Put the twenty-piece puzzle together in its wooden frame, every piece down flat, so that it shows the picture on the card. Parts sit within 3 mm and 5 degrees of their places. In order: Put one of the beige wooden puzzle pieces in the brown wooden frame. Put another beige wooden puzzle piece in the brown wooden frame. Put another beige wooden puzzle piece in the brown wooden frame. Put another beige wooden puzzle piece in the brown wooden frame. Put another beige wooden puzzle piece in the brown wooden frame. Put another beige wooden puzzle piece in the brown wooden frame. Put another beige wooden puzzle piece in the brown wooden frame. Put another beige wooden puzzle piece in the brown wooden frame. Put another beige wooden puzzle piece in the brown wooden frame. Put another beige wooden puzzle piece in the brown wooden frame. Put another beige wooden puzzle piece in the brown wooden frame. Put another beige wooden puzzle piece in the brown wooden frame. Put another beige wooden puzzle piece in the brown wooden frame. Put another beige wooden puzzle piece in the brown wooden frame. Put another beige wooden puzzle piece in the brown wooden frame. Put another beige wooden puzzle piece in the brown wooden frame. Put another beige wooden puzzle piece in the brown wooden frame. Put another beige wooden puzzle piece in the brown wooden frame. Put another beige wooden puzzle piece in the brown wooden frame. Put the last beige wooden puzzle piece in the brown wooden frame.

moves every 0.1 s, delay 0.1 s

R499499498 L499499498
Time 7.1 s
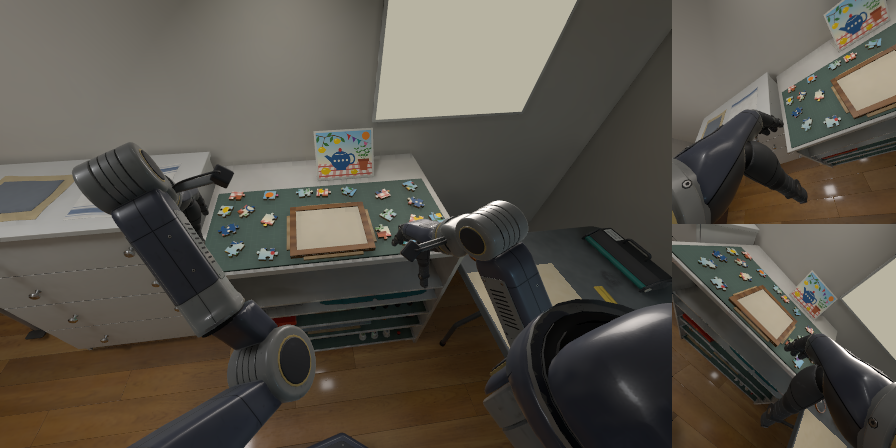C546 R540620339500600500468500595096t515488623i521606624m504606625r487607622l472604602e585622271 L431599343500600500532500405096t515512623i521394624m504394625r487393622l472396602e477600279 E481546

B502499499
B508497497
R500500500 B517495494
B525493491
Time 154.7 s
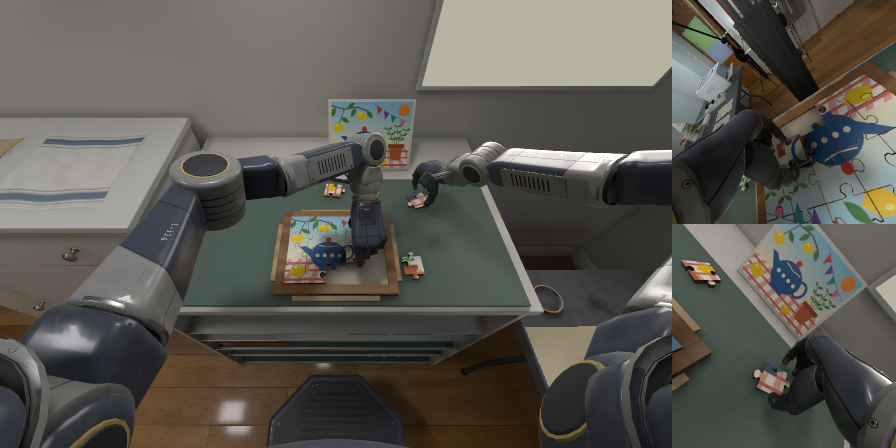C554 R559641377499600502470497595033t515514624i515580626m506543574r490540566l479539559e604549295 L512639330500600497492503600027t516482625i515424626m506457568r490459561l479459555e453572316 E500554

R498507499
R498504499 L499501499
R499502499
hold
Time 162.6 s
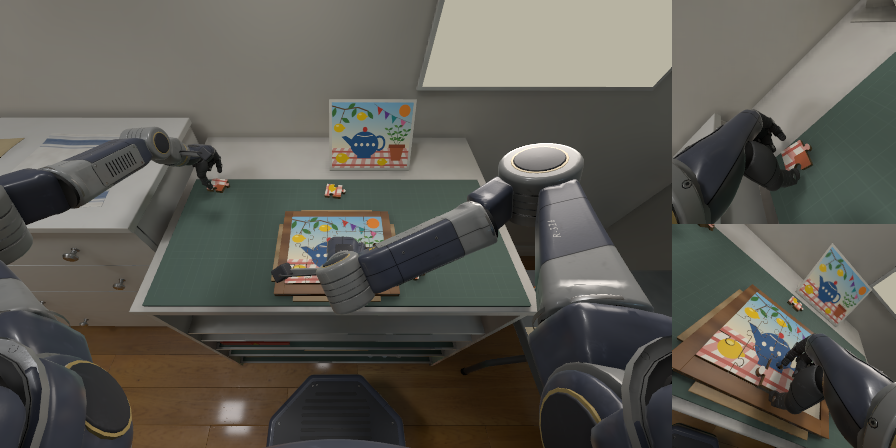C554 R500639318500600503504497600028t515517625i516576625m507543568r490541561l478540555e570568315 L410639394501600503483503401032t515486625i515421625m506457574r490460566l478461559e391563294 E500554

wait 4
R501500499
R502501499
R502502499
R501502499
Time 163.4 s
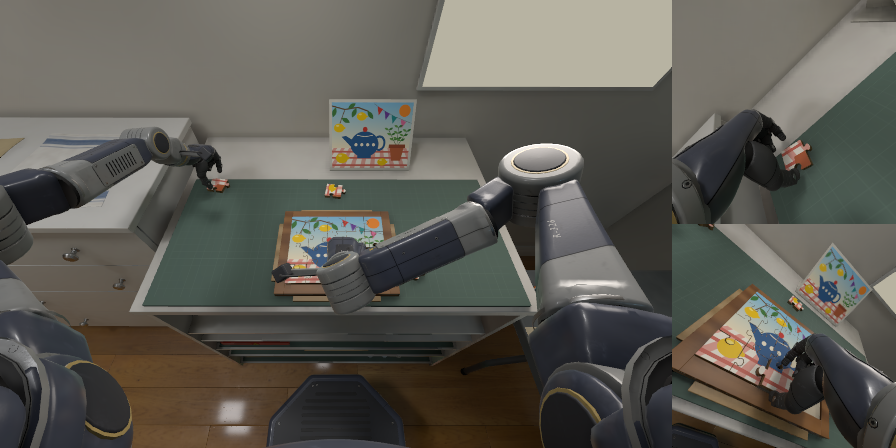C554 R500640318500600503504497600028t515517625i516576625m507543568r490541561l478540555e570569315 L410639394501600503483503401032t515486625i515421625m506457574r490460566l478461559e392563294 E500554

hold
R501501499
R501501499
hold
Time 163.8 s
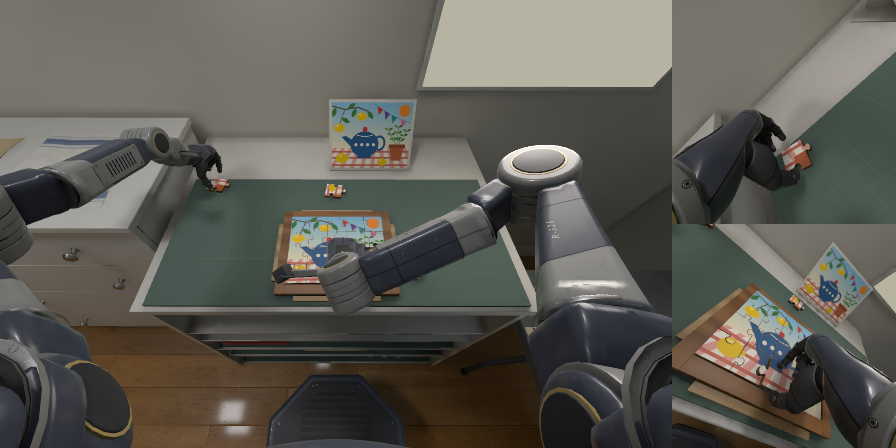C554 R500640318500600503504497600028t515517625i516575625m507543568r490541561l478540555e570569315 L410639394501600503483503401032t515486625i515421625m506457574r490460566l478461559e392563294 E500554

hold
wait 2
Rt501503500i500498500
Rt500501500i500500501
Rt500498500i500502500
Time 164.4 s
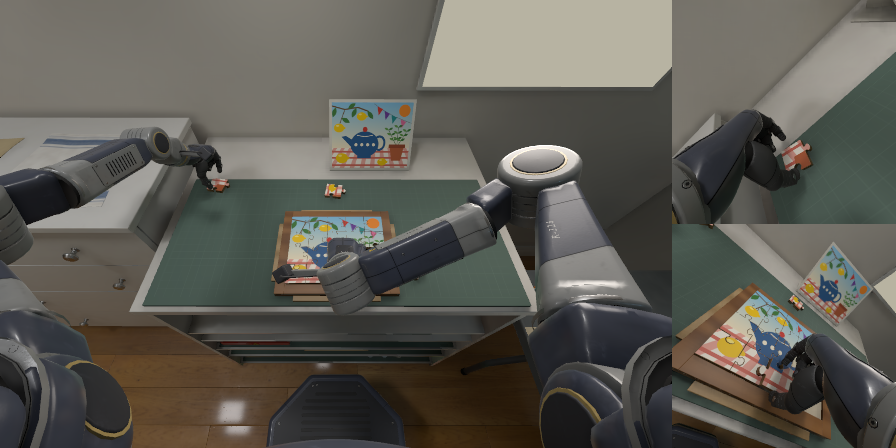C554 R500640318500600503504497600029t515516625i515576625m507543568r490541561l478540555e570569315 L410639394501600503483503401032t515486625i515421625m506457574r490460566l478461559e391563294 E500554

Rt500497500i500503500
hold
hold
hold
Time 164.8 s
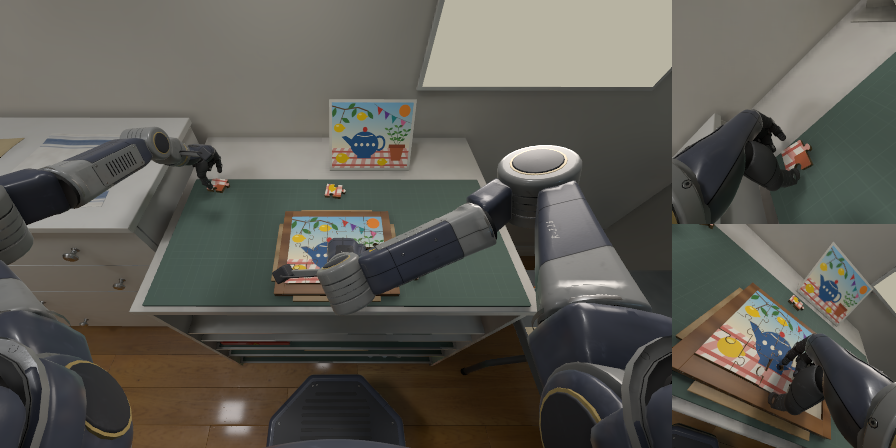C554 R500641318500600503504497600032t515514625i515578625m507543568r490541561l478540555e570569315 L410639394501600503483503401032t515486625i515421625m506457574r490460566l478461559e392563294 E500554

hold
R501493499
R501487499
R501490500497500500500m500500502r500500502l500500502
R502496500494500500500t500501500m500500504r500499503l500499502
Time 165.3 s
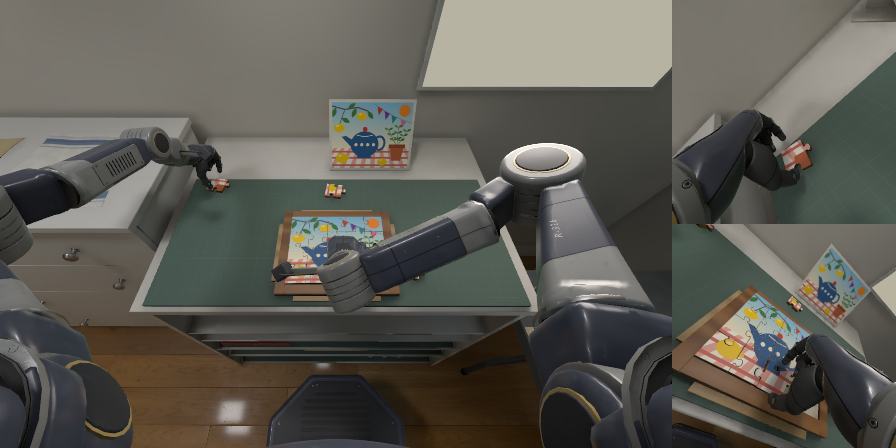C554 R500638318500600503505497600033t515513625i515579626m507543568r490541561l478540555e570568314 L410639394501600503483503401032t515486625i515421625m506457574r490460566l478461559e392563294 E500554

R503497501491500501500m500500505l501499503e512495497
R504495502488500501500r500500502
R503496502490500501500r500500502
R502499501494500501500l500500501
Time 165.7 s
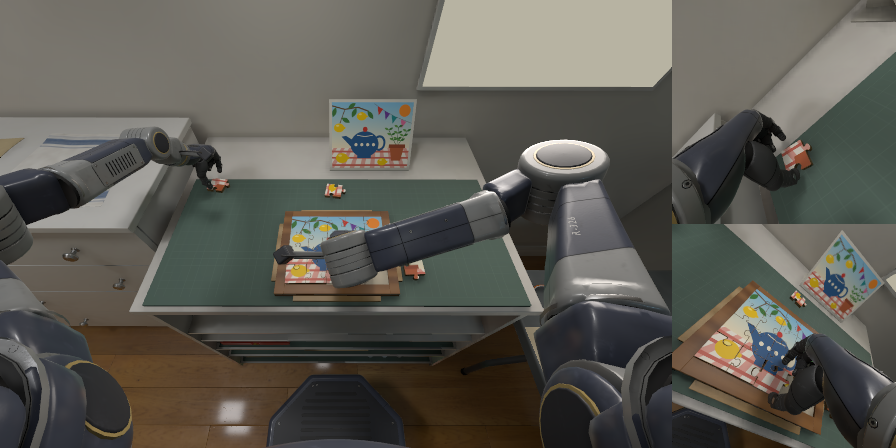C554 R501636318500600492505508600032t515514625i515579626m506543573r490540564l479539558e575566313 L410639394501600503483503401032t515486625i515421625m506457574r490460566l478461559e392563294 E500554

R501504499
R500507499
R501507499
R501505499
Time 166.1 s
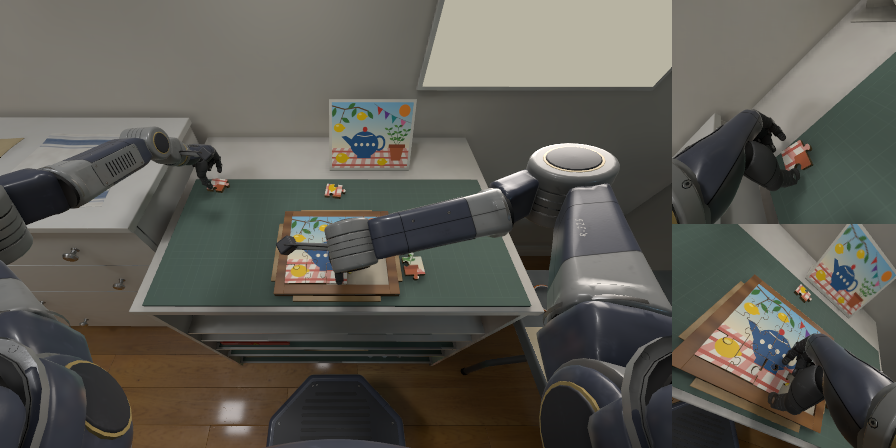C554 R501637319499599483504517599032t515514625i515579626m506543574r490540566l479539559e577567313 L410639394501600503483503401032t515486625i515421625m506457574r490460566l478461559e391563294 E500554

R501502498
R500500497
hold
R500500498
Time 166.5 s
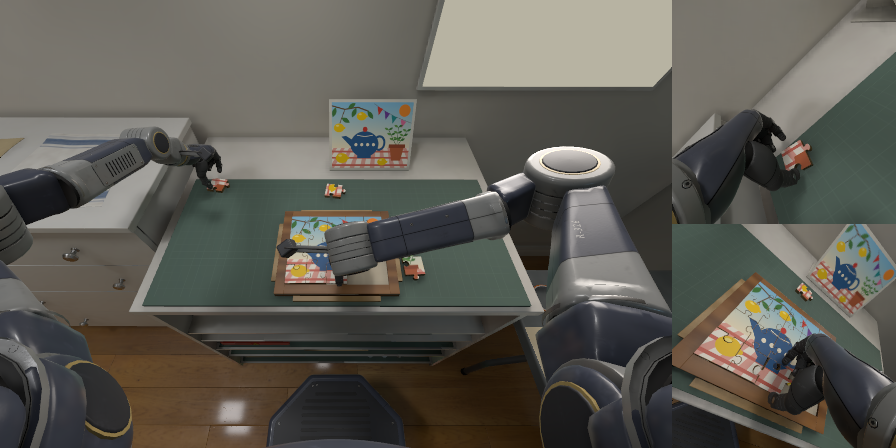C554 R501639318499599484504516599032t515514625i515579626m506543574r490540566l479539559e577568313 L410639394501600503483503401032t515486625i515421625m506457574r490460566l478461559e391563294 E500554

R500500498
R500499497
R500499497
hold
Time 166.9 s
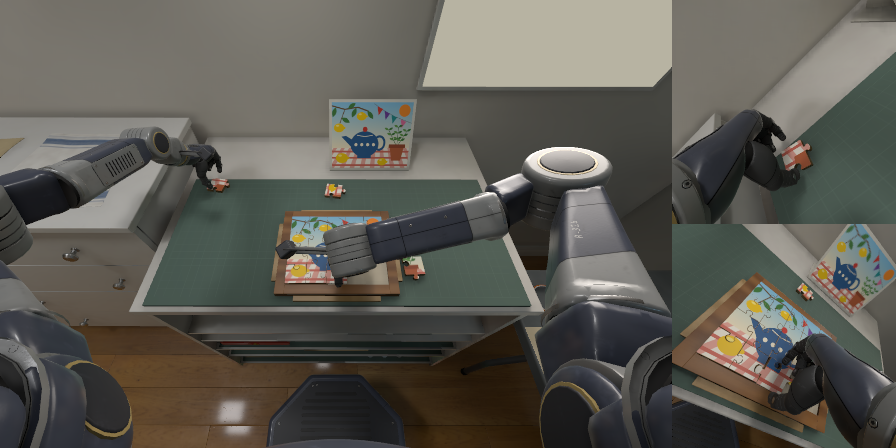C554 R501639318499599484504516599032t515514625i515579626m506543574r490540566l479539559e576568313 L410639394501600503483503401032t515486625i515421625m506457574r490460566l478461559e391563294 E500554

R500500497
Re498497501
R501499499
R502498501
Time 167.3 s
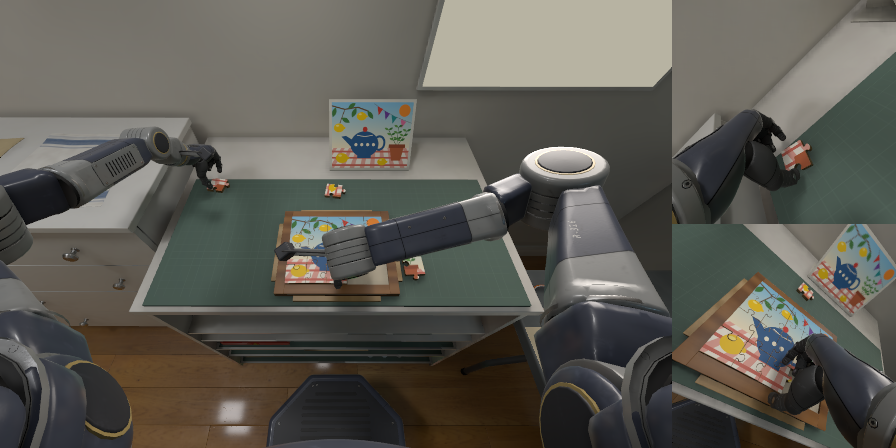C554 R500639317499599484504516599032t515514625i515579626m506543574r490540566l479539559e575568313 L410639394501600503483503401032t515486625i515421625m506457574r490460566l478461559e391563294 E500554

R502496501
R501494500
R500494499505500499500
R499496499510500499500
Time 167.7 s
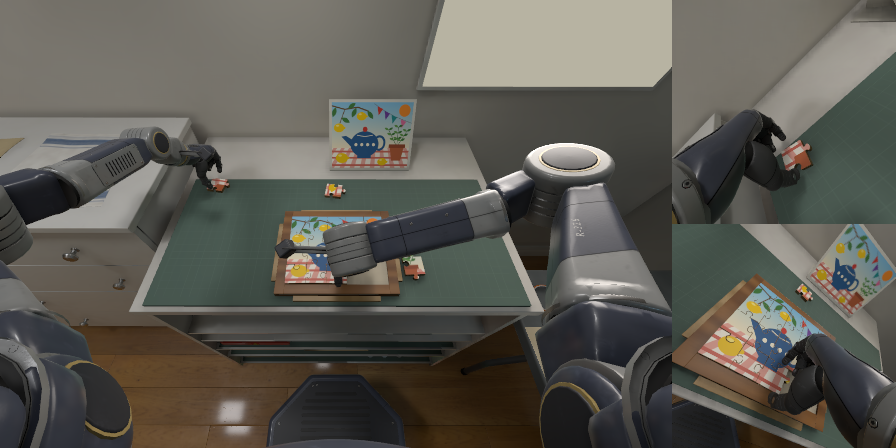C554 R501637318499599484504516599032t515514625i515579626m506543574r490540566l479539559e576567313 L410639394501600503483503401032t515486625i515421625m506457574r490460566l478461559e391563294 E500554

R499498498511500500500
R499500498510500500500
R500500499507500500500
R501500499504500500500
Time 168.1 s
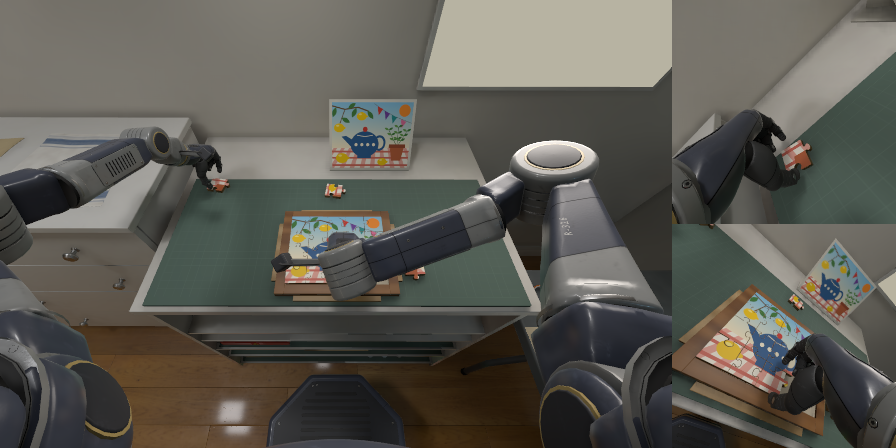C554 R500636318500600499504501600032t515514625i515579626m506543574r490540566l479539559e572567314 L410639394501600503483503401032t515486625i515421625m506457574r490460566l478461559e391563294 E500554

R501500499
hold
hold
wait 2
R504497499e503494500
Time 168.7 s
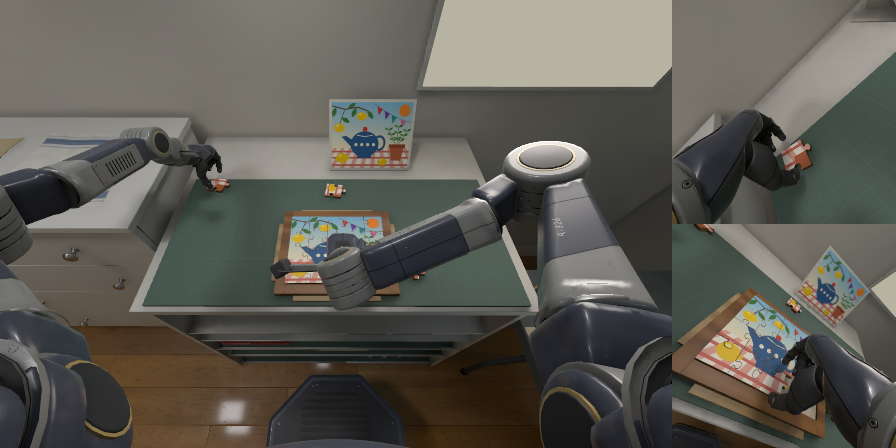C554 R500637318500600502504498600032t515514625i515579626m506543574r490540566l479539559e571567315 L410639394501600503483503401032t515486625i515421625m506457574r490460566l478461559e391563294 E500554

R509495500
R518495501
R528496503
R538497504500499500500e542486484
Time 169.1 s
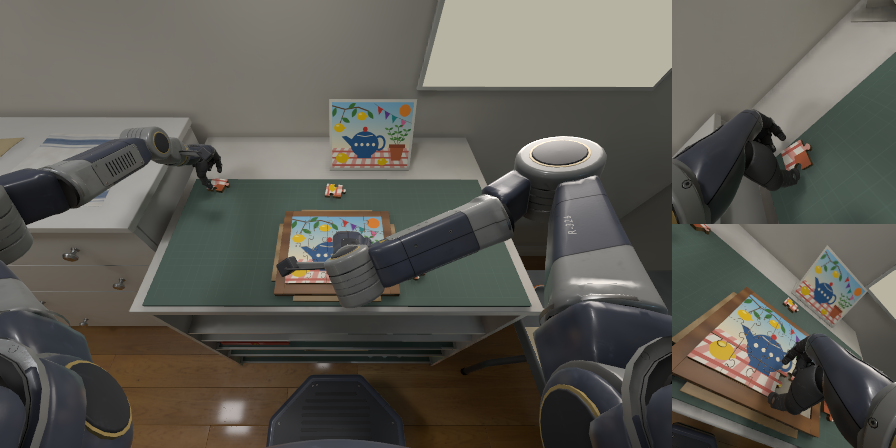C554 R504635319500600502504498600032t515514625i515579626m506543574r490540566l479539559e575565313 L410639394501600503483503401032t515486625i515421625m506457574r490460566l478461559e392563294 E500554

R546498505e549480477
R551499506500499500500e553479468
R552500506500499500500e551478462
R549501505500499500500e545480459
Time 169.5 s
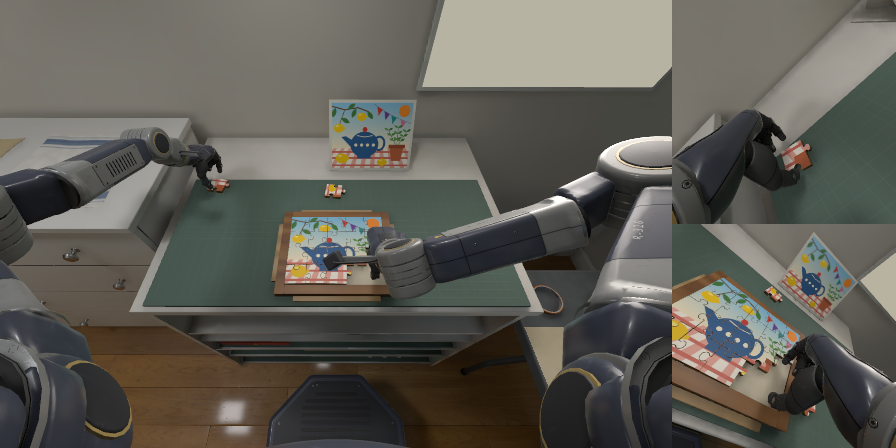C554 R520635321500600502503498600032t515514625i515579626m506543574r490540566l479539559e596558303 L410639394501600503483503401032t515486625i515421625m506457574r490460566l478461559e391563294 E500554

R544502505500499500500e537481460
R536504504500499500500e525486467
R529505503e517492474
R521507502e511496483
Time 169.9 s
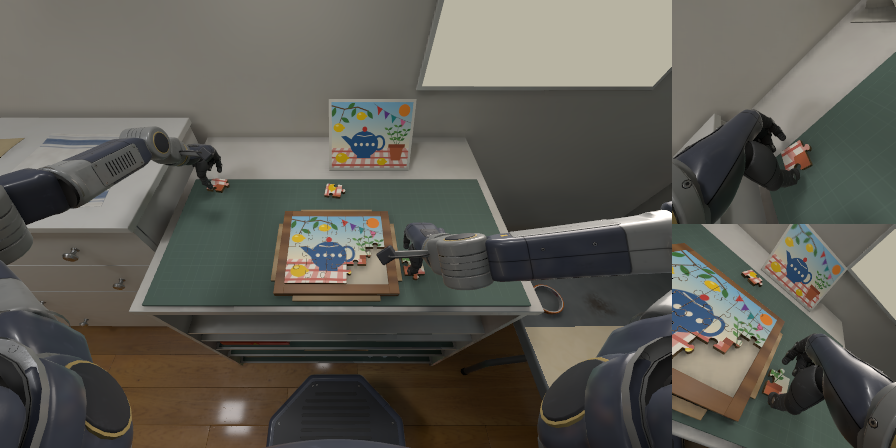C554 R541635324500600502501498600032t515514625i515579626m506543574r490540566l479539559e612549286 L410639394501600503483503401032t515486625i515421625m506457574r490460566l478461559e391563294 E500554

R514506502
R508505501
R505504499
R503502499
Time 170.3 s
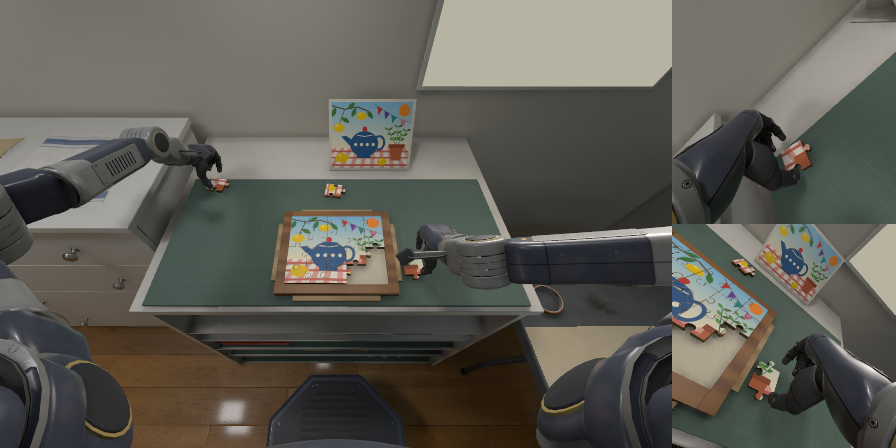C554 R549638325500600502501498600032t515514625i515579626m506543574r490540566l479539559e616549280 L410639394501600503483503401032t515486625i515421625m506457574r490460566l478461559e391563294 E500554

R501501500
R500501499500499500500
R500500499
hold
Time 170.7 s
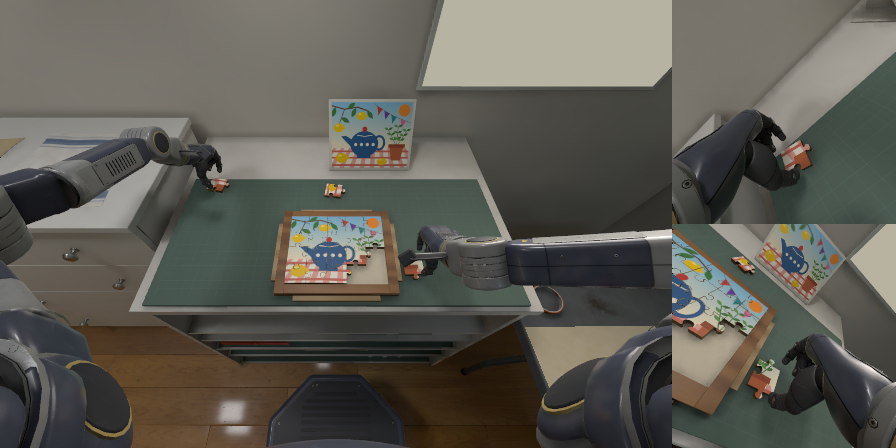C554 R550639325500600502500498600032t515514625i515579626m506543574r490540566l479539559e616549279 L410639394501600503483503401032t515486625i515421625m506457574r490460566l478461559e391563294 E500554

hold
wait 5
R488501498
R478502498501499500500
R481505498501498500500e490511518
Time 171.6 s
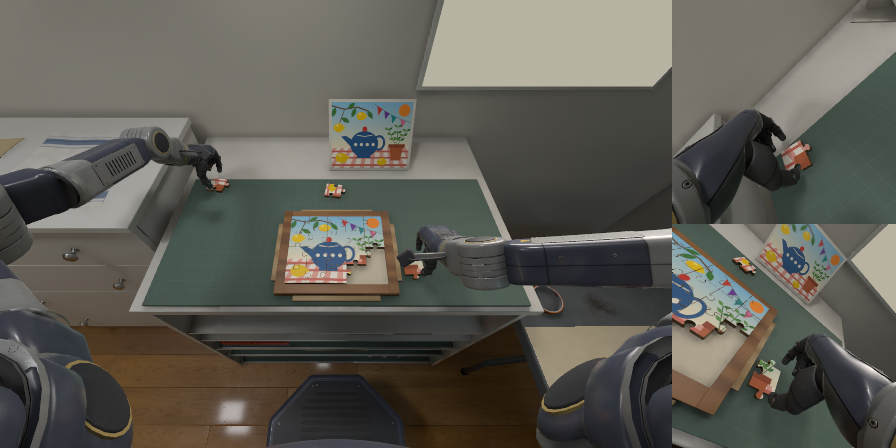C554 R548639325500600502500498600032t515514625i515579626m506543574r490540566l479539559e615550281 L410639394501600503483503401032t515486625i515421625m506457574r490460566l478461559e391563294 E500554

R489508499e493509512
R496509499
R500509498
R501508498
